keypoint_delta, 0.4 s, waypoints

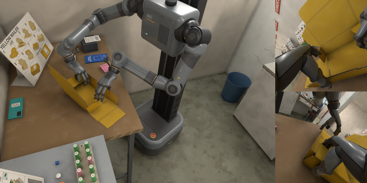R -304 895 931, 6 98 -17, 74 -15 -65, 69, tips 17 3 123, 27 88 124, 6 89 124, -13 41 67. L -156 869 808, -11 98 -19, 49 22 84, 96, tips 17 9 122, 29 -103 124, 6 -107 123, -18 -105 119. Base. Camera 1743, 4 72 69, 100 -5 0

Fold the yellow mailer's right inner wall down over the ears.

R468499528565501441547452464t500504501i500496500m500497500r500499500 L495502495499500496497501507t500515494i502486492m500490495r499487495 B500500500
